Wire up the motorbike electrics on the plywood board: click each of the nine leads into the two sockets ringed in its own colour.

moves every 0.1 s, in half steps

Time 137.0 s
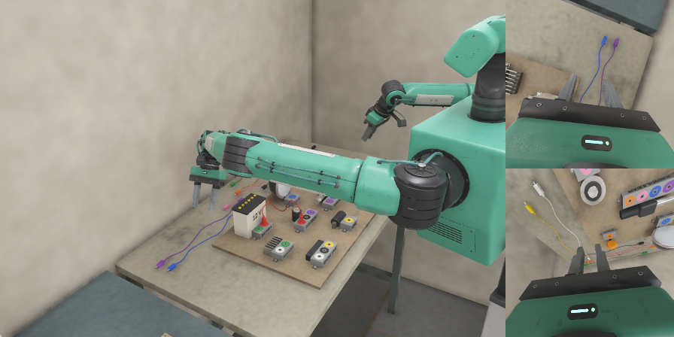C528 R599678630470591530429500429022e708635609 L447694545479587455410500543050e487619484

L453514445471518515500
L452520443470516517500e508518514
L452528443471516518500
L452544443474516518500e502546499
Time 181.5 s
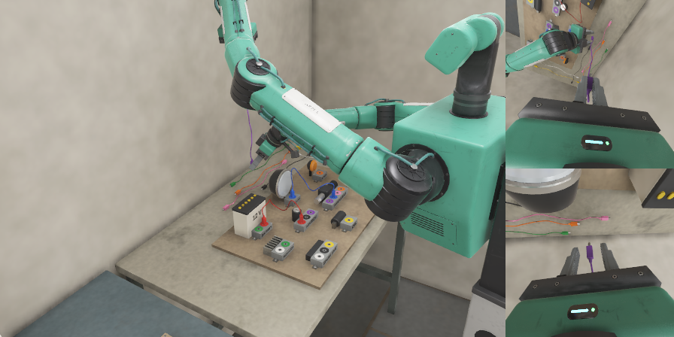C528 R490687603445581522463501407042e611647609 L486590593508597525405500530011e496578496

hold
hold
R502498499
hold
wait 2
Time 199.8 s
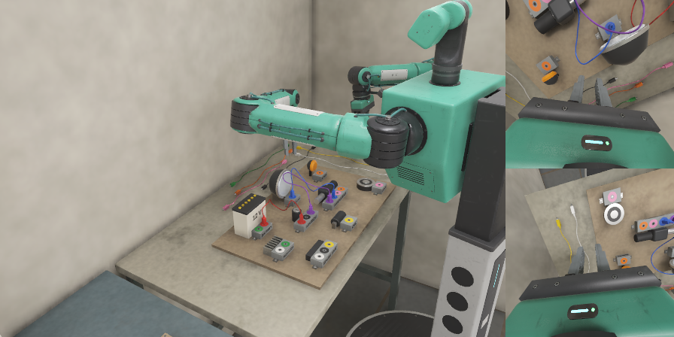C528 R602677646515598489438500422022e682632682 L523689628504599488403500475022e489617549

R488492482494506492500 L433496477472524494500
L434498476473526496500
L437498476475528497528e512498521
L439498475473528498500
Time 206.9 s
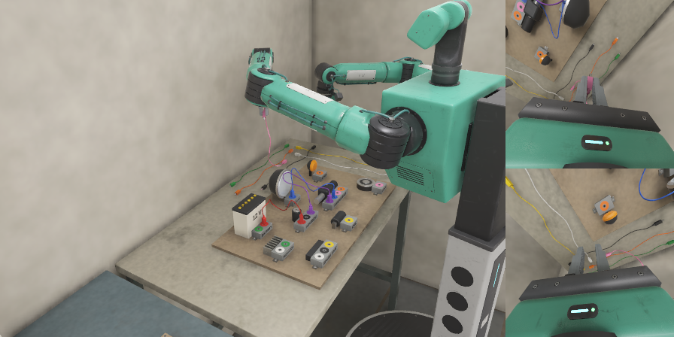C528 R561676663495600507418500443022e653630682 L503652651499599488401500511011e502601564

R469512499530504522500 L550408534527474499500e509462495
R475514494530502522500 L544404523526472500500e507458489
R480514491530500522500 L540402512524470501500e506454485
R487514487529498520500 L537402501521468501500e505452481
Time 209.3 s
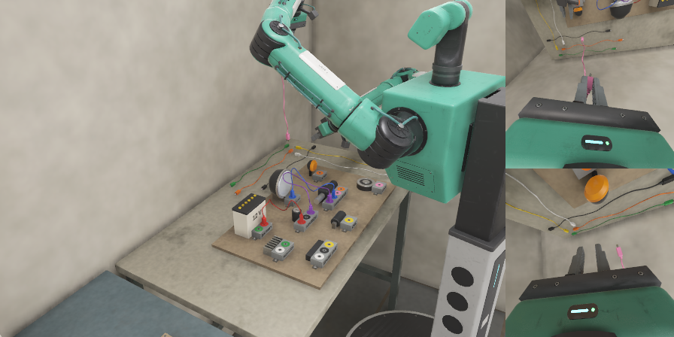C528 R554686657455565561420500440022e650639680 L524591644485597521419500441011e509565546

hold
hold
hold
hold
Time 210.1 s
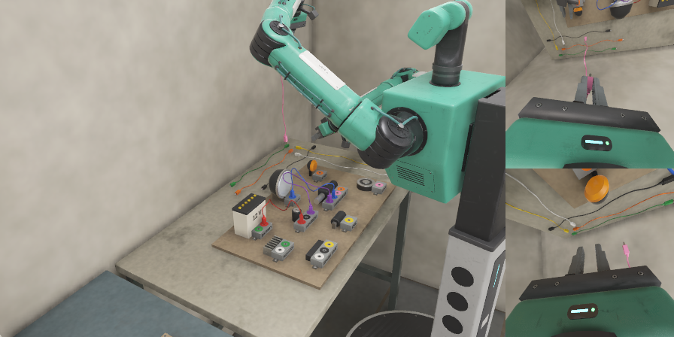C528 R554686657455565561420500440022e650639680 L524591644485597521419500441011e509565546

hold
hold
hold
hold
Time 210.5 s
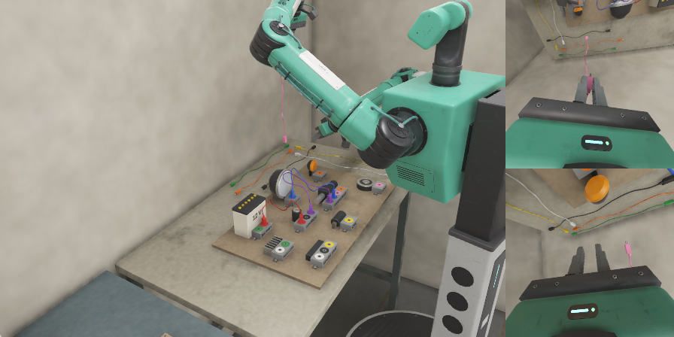C528 R554686657455565561420500440022e650639680 L524591644485597521419500441011e509565546

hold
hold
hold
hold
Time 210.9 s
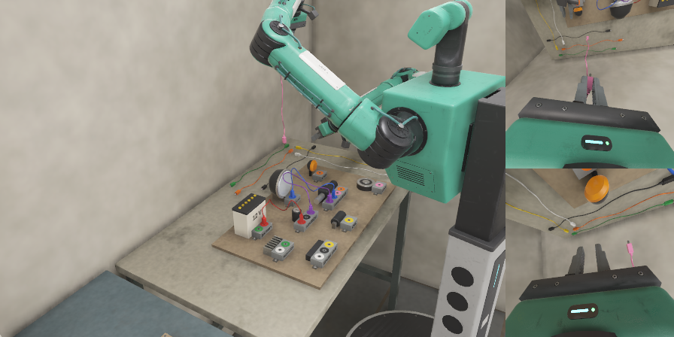C528 R554686657455565561420500440022e650639680 L524591644485597521419500441011e509565546

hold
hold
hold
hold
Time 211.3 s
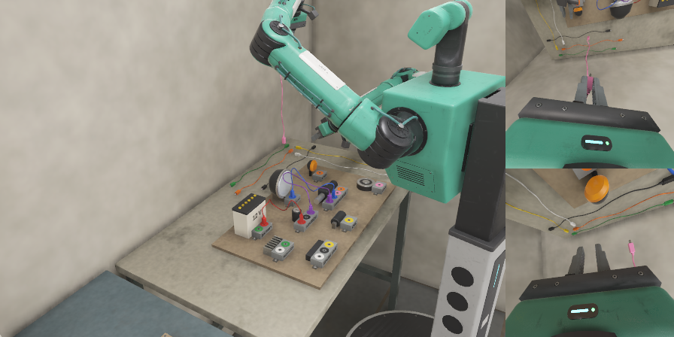C528 R554686657455565561420500440022e650639680 L524591644485597521419500441011e509565546

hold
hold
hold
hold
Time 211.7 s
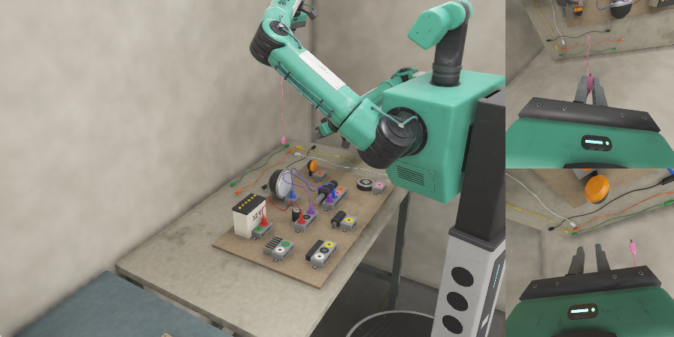C528 R554686657455565561420500440022e650639680 L524591644485597521419500441011e509565546

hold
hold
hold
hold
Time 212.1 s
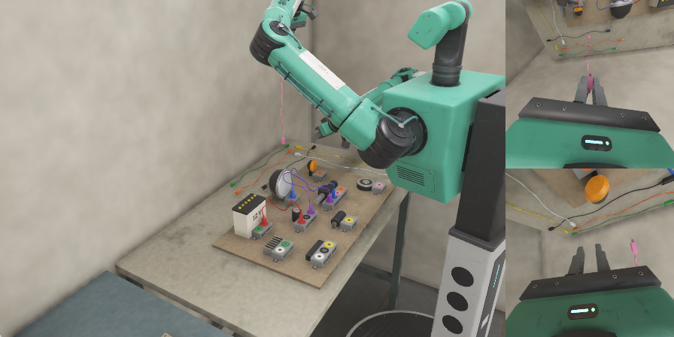C528 R554686657455565561420500440022e650639680 L524591644485597521419500441011e509565546

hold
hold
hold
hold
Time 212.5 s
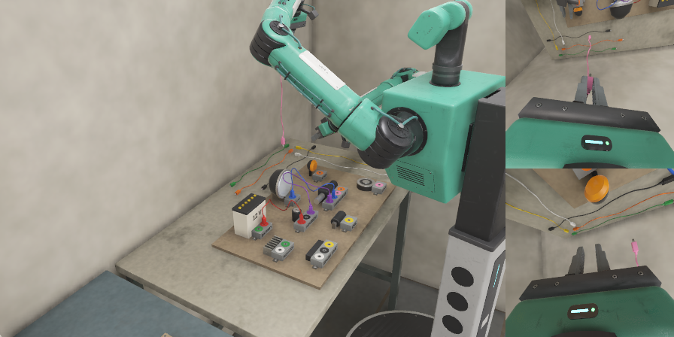C528 R554686657455565561420500440022e650639680 L524591644485597521419500441011e509565546

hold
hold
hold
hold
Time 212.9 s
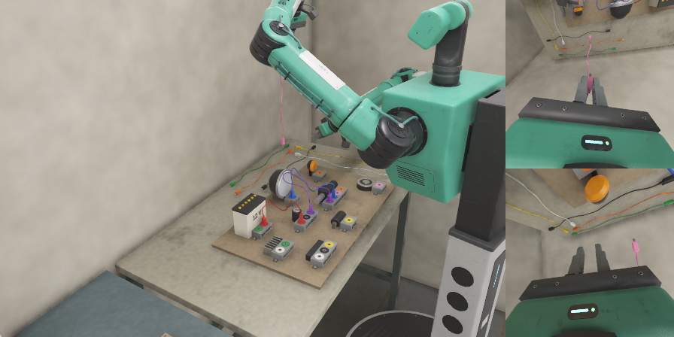C528 R554686657455565561420500440022e650639680 L524591644485597521419500441011e509565546

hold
R484500490498500497520
R465500482493500495500
R449500474489500493500
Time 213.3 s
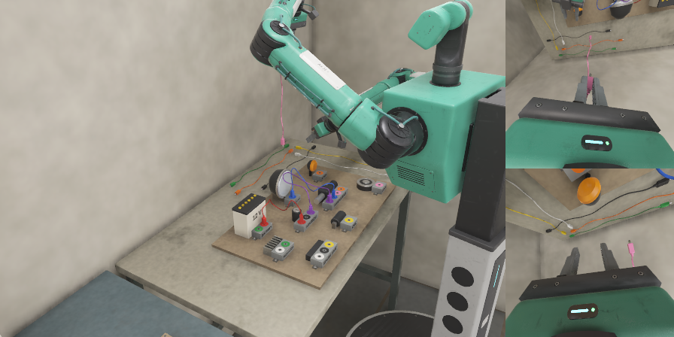C528 R549686654456568559420500441042e646639679 L524591644485597521419500441011e509565546

R438500467488500492500
R429502462487502490500
R426502462486502488500
R425500473487500490500
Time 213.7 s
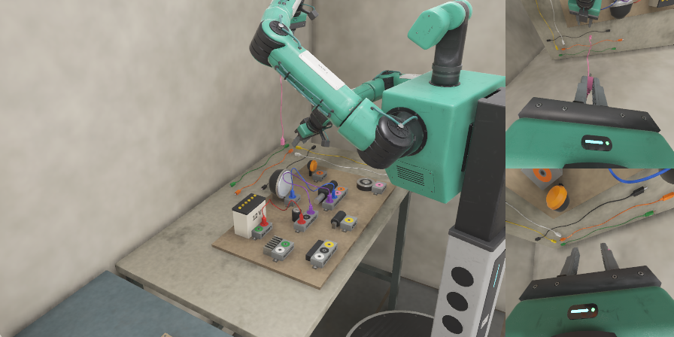C528 R533687648463577552419500441042e630639674 L524591643485597521420500441011e509565546

R426498487488500492500
R438500509492500493500
R452498523495500497500
R470498527
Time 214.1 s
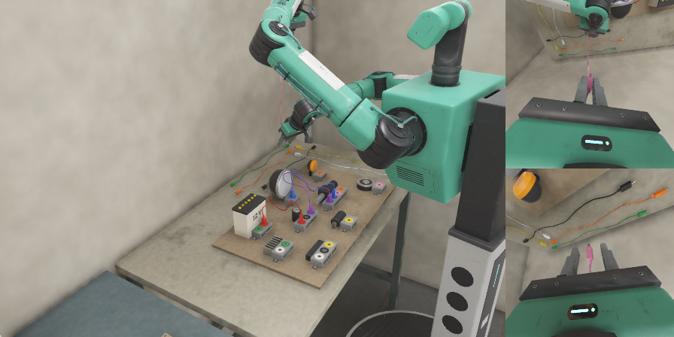C528 R520687651466581548419500442042e620638669 L523591643485597521419500441011e509565546

R485498520
R495498509
R500498503
hold
hold
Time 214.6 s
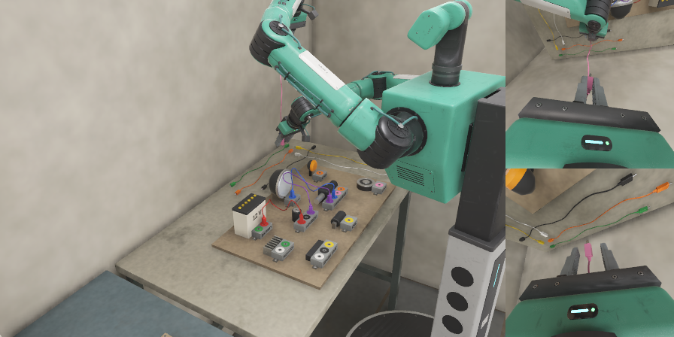C528 R519687653466581548419500442042e620638669 L524591643485597521419500441011e509565546

hold
R502498499
R503498500500492500494
R502498503500476500500
R502496503500474500488
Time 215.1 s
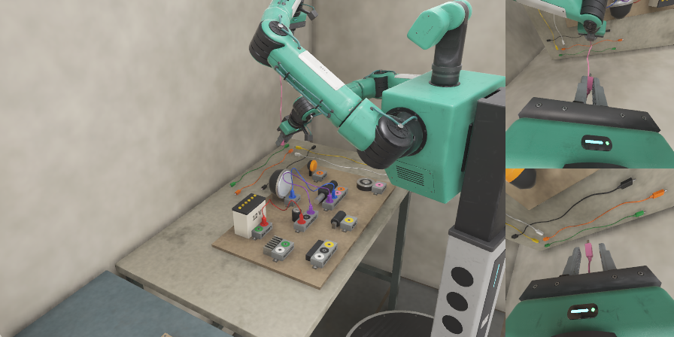C528 R519687653461581544425500433026e622637670 L523591643485597521419500441011e508565546

R502496503
R502498499501496502500
hold
R500498497500500500500
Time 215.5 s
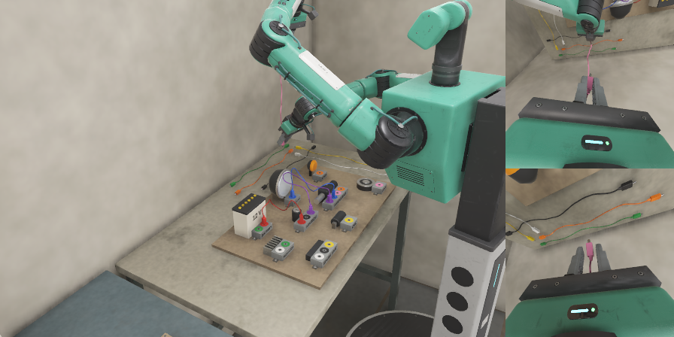C528 R519687654459581543428500431024e624637671 L524591643485597521419500441011e509565546

hold
R502496499500500500476
hold
hold
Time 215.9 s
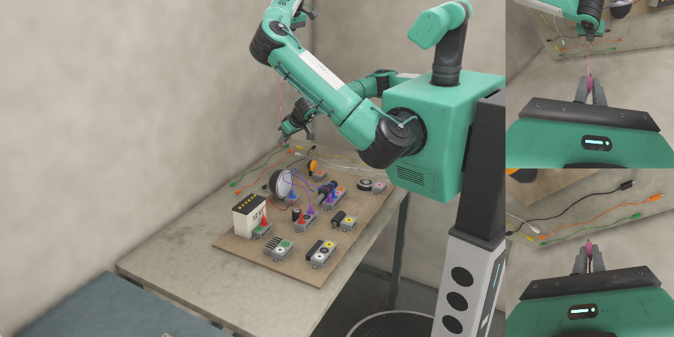C528 R519687654459581543428500431011e624637671 L524591643485597521419500441011e508565546

hold
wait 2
B496499500
B485496500
L506496495 B469491500
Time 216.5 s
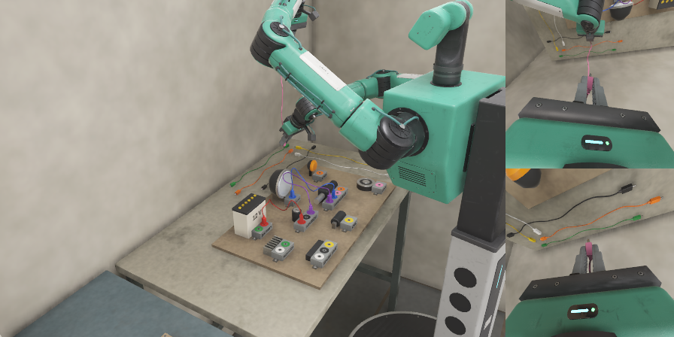C528 R521688652460581542428500431011e626637670 L525592642486597520420500441011e511565545

B456487500
B450486500
B451487499
B459488499
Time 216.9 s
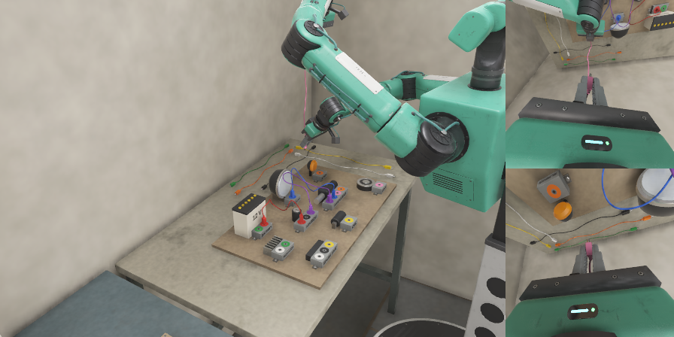C528 R542686639459580543428500431011e644637659 L547590628484596521419500441011e528565533

B472492500
B488497500
hold
hold
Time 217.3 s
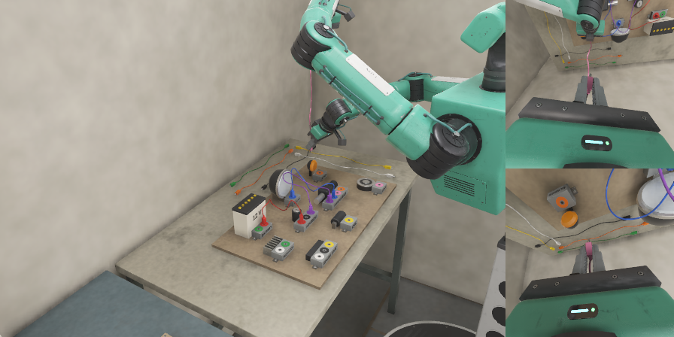C528 R545688638459581543428500431011e650637654 L549592628485597521419500441011e535566530

hold
R508492494
hold
hold
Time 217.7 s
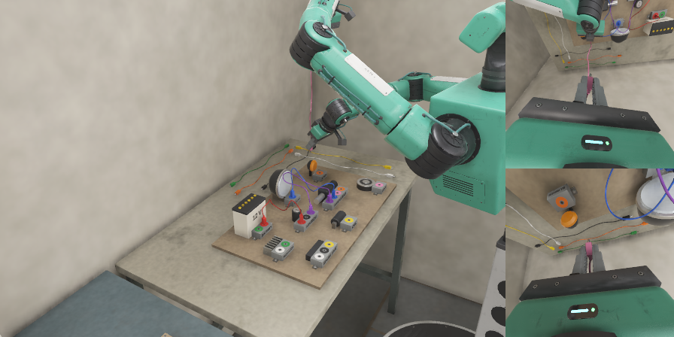C528 R545687637459581543428500431011e650637655 L550591626485597521419500441011e534565529

hold
hold
hold
hold
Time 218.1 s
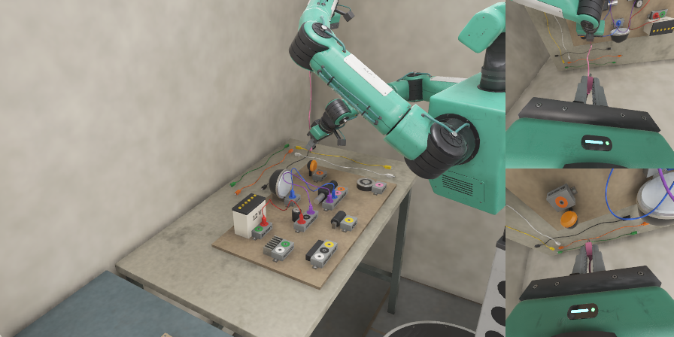C528 R545687637459581543428500431011e650637655 L550591627485597521419500441011e534565530

R515490478 L502514480501498502500
R529484456 L500534464502494503500
R543480435501498502500 L496554447505492503500
R552476420 L494566435507492505500
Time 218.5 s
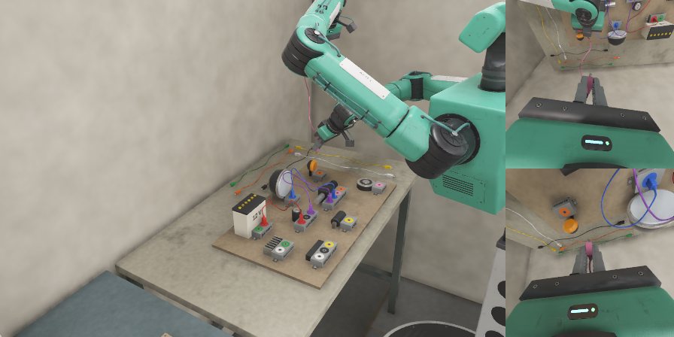C528 R552684627458580543428500430011e651636655 L549600619482596523422500437011e529567523

R560476411500496500500 L495574430507490505500e456522435
R560480409 L497576428507488505500e463520438
R560504411500498500500 L497578428505488506500e464524439
R553534422501498502500 L497578428505490506500e467528442
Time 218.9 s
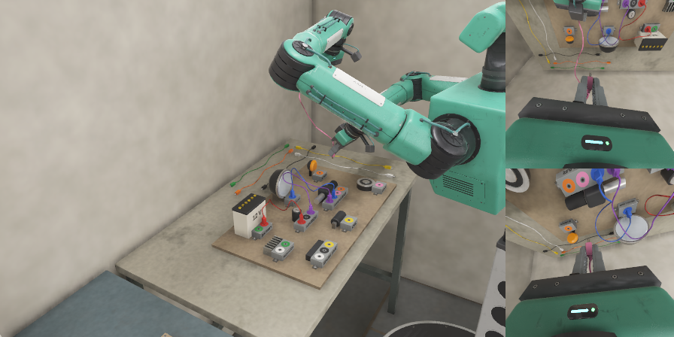C528 R562682610457580542430499429011e649636654 L547615606476594526427500432011e520572509

R536568446 L495578430505490506500e471530444
R519592472 L495576430505490506500e473530447
R508596488 L496568437505490506500e479526455
R505586496 L498560446505492506500
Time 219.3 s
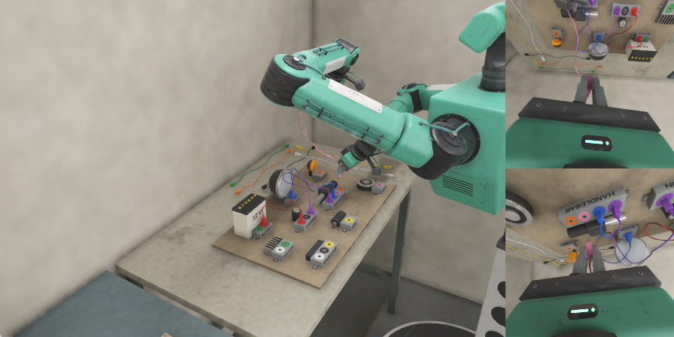C528 R567702602457580542430500428011e648647651 L545633590469591528433500426011e514577497

R503562500 L502542460502494503500
R503540500 L502526473501496502500
R503516500 L503510488501498502500
R503506500
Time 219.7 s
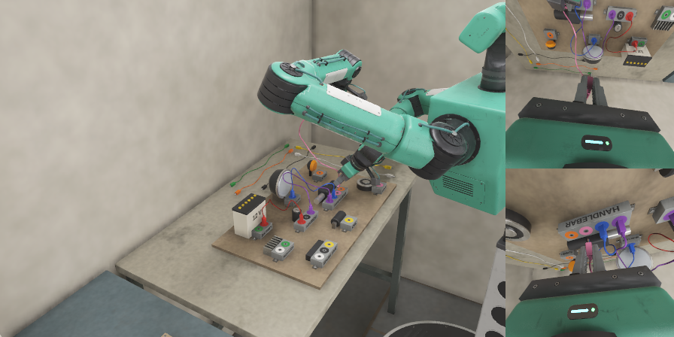C528 R567710602456580542430500428011e648652650 L545638585467590529434500425011e512580492

L503498500
hold
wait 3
L504498499
R504496499 L506498501
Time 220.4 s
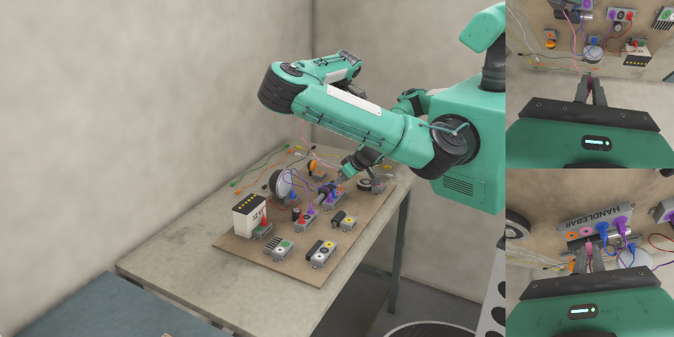C528 R567710602456580542430500428011e648652650 L545638585467590529434500425011e512580492

hold
R503498500 L506498501
hold
L503498500
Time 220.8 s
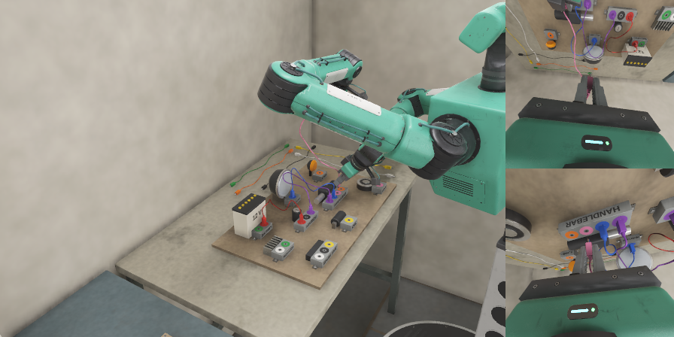C528 R567710602456580542430500428011e648652650 L545638585467590529434500425011e512580493

R504500499
R507514499502500499500
R508528501
R499530506
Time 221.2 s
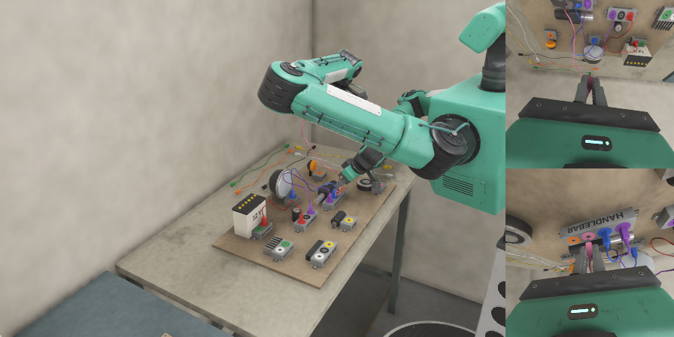C528 R567714603457580543430501428011e649653650 L545638585467590529434500425011e512580493

R492522509
R495518507e506514498
R503516500
hold
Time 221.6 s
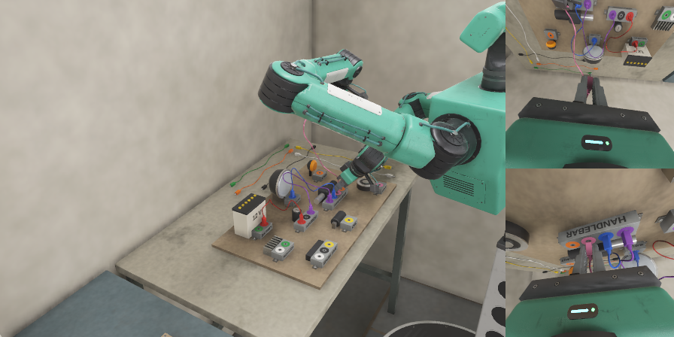C528 R566716603457579543430500428011e649655649 L546638585467590529434500425011e512580493

hold
hold
hold
R503520500
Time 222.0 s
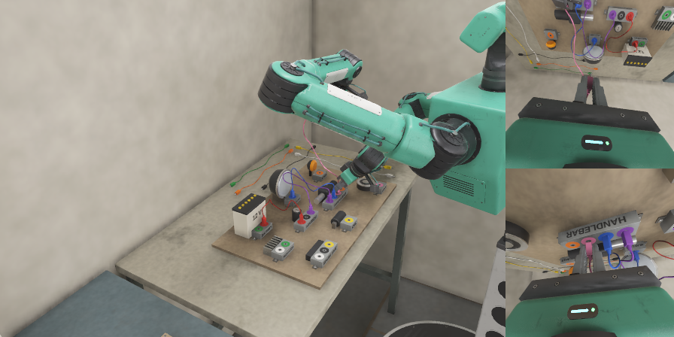C528 R566716603456579543430500428011e649655649 L545638585467590529434500425011e512580493

R503530500
R503526500
hold
hold
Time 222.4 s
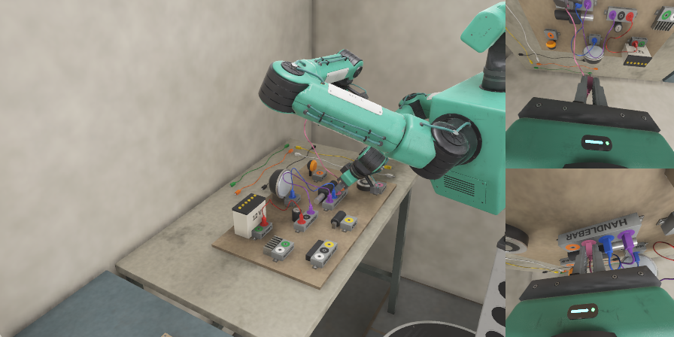C528 R566718603456579543430500428011e649656649 L546638585467590529434500425011e512580493

R503510500
R503500500
R503498500
hold
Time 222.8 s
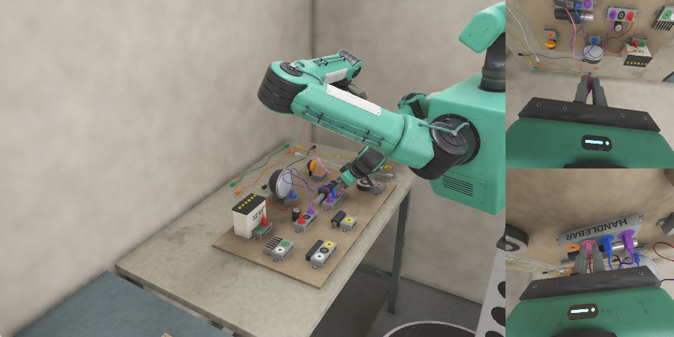C528 R566718603457579543430501428011e649656649 L545639586467590529434500425011e512580493

hold
hold
hold
R503496500500500500511
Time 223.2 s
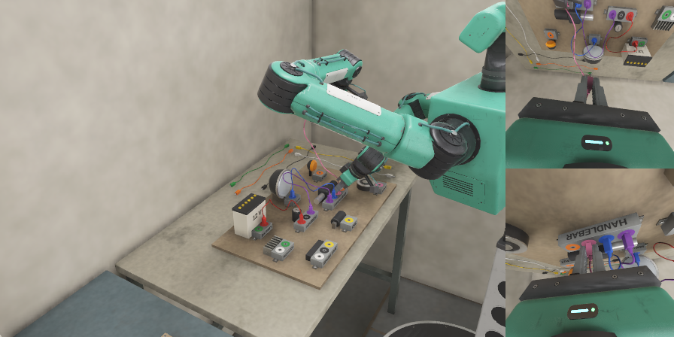C528 R566718603457580543430501428014e649656649 L545638585467590529434500425011e512580493

hold
hold
hold
R505496496
R514480492
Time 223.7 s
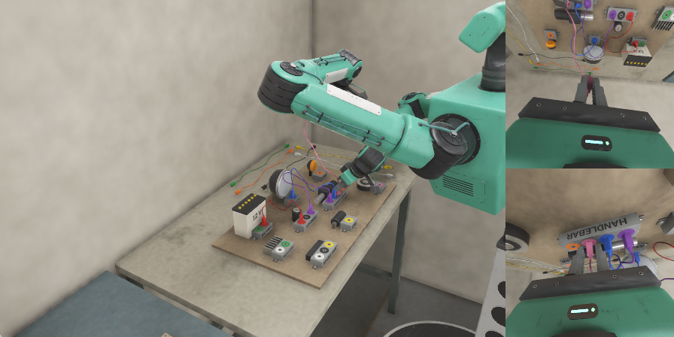C528 R567717603457580543430501428022e649656649 L545638585467590529434500425011e512580493

R524460488
R543442499499496498500
R561436513498492497500 L503502498
R573438534496492495500 L498516494500500503500
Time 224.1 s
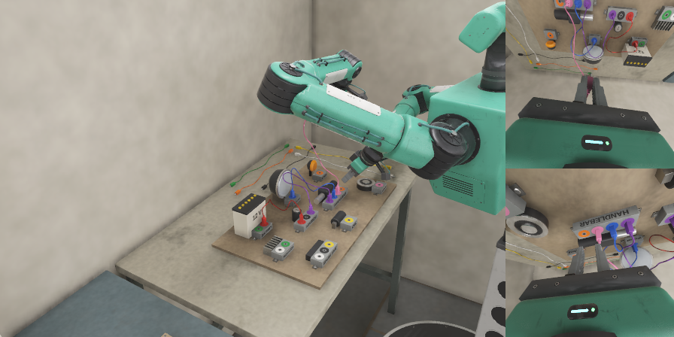C528 R577705604456581540433501426022e654649654 L545639585467590529434500425011e512580493

R577448548495490494500 L493536491501498504500
R577454558495488494500 L486558483502498503500
R577458561495488494500 L483572478504500505500e483538482
R578460563495488494500 L481584477505500506500e484544490
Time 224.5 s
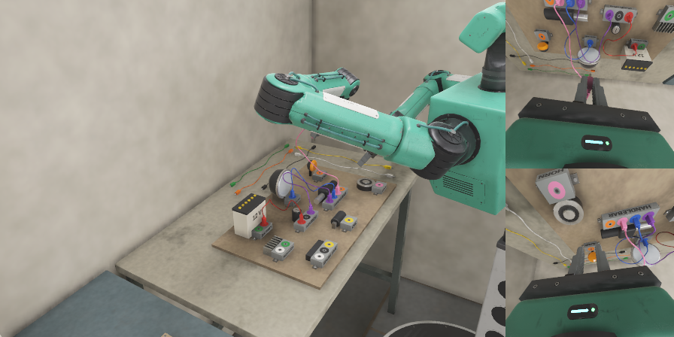C528 R591696614457584534439500421022e677639664 L542650582464588530435500424011e509586491

R578462566497488493500 L489594480505500506500e483548501
R575466568498488494500 L511596491505500506500e486544527
R571470573496488495500 L535590505505500506500e492542560
R570476578498488497500 L560574521505500506500e501536594
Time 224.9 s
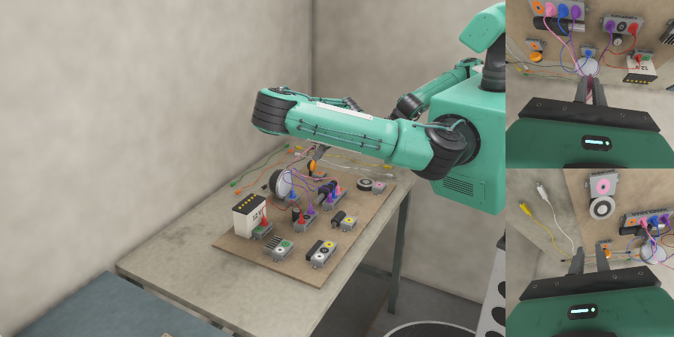C528 R609688631457587526447500415022e707629666 L545673581460585534435500424011e507596496

R568480582500488497500 L579558532e513528615
R566486583502488499500 L588542537501500502500e527520624
R563490585500488500500 L589530541501500502500e536520622
R560490585500488500500 L593524543e543522622
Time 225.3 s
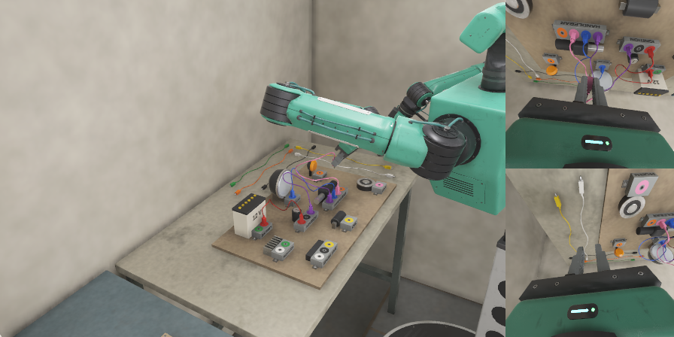C528 R624685649455587522455500410022e734625659 L564682590458584535435499424011e512601522

R557490585500488500500 L593524543503500500500e554524618
R551492577501488502500 L591526543e559526609
R544494565503490500500 L591526543501500502500e561530602
R531494545502492499500 L591524543501500502500e566532596
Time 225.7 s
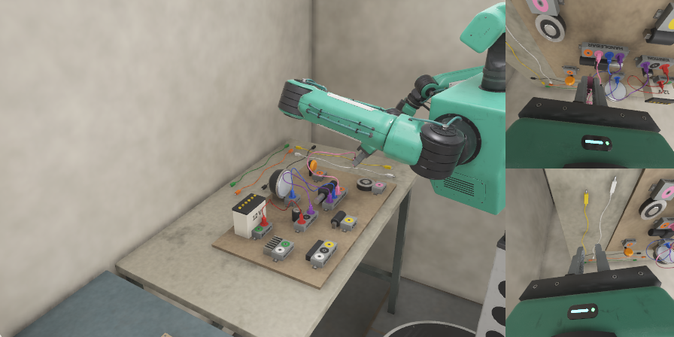C528 R635684664453586519463500407022e751624650 L584687599457583535436499423011e525606546

R520494528 L589526541e574532589
R510496512500498500500 L589530541503502500500e575536581
L588536540503502500500e580540574
L577546536
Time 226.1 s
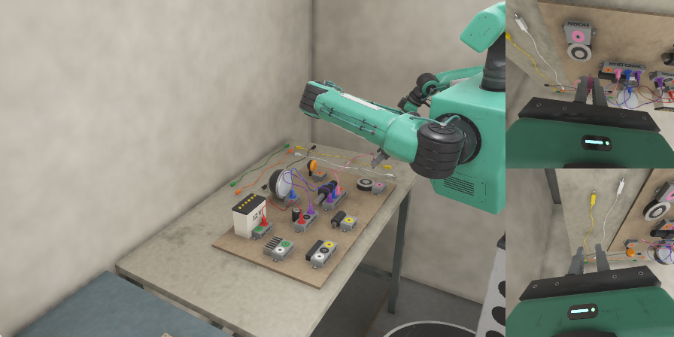C528 R637684667453587518464500407022e754623648 L603695608457582536435499424011e542613564

L564554528501500502500
L542556518
L523556507
L508542501e515526509
